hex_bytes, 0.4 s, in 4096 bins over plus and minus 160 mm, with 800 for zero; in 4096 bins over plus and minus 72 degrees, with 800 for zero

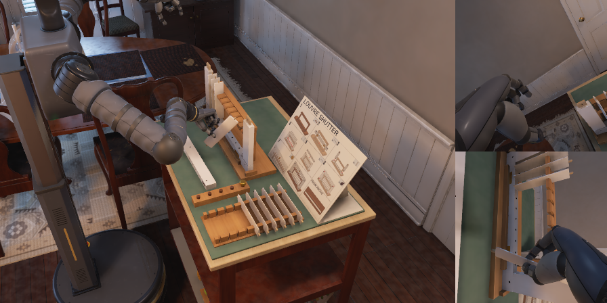R -62 1009 1370, 54 83 -16, 33 -3 95, 0, tips 16 38 123, 16 54 125, 6 45 63, -10 43 56, -22 42 51. L -237 698 1767, 31 94 15, -84 35 -41, 43, tips 15 -7 124, 15 -86 125, 6 -43 74, -10 -40 66, -22 -39 59. Base. Camera 1191, -1 63 78, 100 1 0

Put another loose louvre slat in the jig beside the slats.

992A806E7737668791FFF8008008008008008008008008008008008008008008008008008008008008008CF800800800800800800800800800800800800800800800800800800
